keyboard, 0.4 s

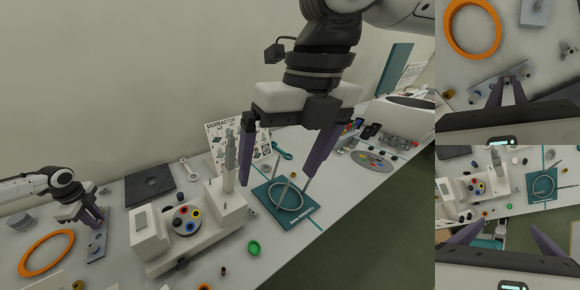R 118 210 200, 0 100 0, 99 0 16, 128. L -472 578 292, 0 100 1, -16 -1 99, 24. Base. Head -9 35. Camera 1370, 0 58 82, 100 0 0

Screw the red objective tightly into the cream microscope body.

L> r15 w1 x6
